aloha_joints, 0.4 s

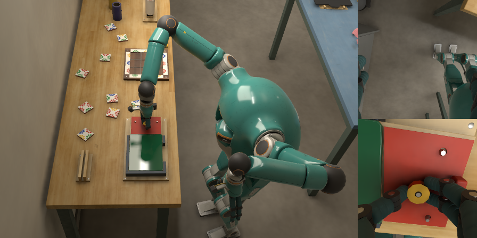R joints 139 64 -124 114 113 -58 155, 447 -180 55, 0 0 -100, -8 -100 0, 17, tips 0 -18 145, 12 16 146, -12 16 146. L joints 58 132 -20 122 -47 91 -62, 299 378 240, 0 0 -100, 0 -100 0, 126, tips 0 75 145, 12 -74 147, -12 -74 147. Torso joints 438. Base. Camera 768 955 1518, -25 -59 -77, -95 31 7
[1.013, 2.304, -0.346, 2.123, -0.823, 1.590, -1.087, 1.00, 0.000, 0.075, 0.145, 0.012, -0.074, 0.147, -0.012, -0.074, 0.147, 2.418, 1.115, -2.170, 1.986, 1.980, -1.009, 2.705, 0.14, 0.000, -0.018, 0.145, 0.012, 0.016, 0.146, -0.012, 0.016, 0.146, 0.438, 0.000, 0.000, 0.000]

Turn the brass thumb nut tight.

[1.014, 2.305, -0.347, 2.124, -0.822, 1.589, -1.087, 1.00, 0.000, 0.075, 0.145, 0.012, -0.074, 0.147, -0.012, -0.074, 0.147, 2.422, 1.116, -2.173, 1.987, 1.984, -1.010, 2.745, 0.02, 0.000, 0.002, 0.136, 0.012, 0.000, 0.140, -0.012, 0.002, 0.141, 0.438, 0.000, 0.000, 0.000]
